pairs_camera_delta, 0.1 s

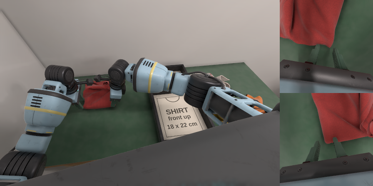R -139 41 662, -28 63 73, -12 -78 62, 38. L -296 50 645, -1 56 83, 13 82 -55, 38. Base. Head -15 52. Camera 1399, 0 -61 -79

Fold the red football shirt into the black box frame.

R: position x=-2 y=+4 z=+12 rotation rx=+1.5 ry=+0.0 rz=+0.0 | L: position x=+3 y=+7 z=+12
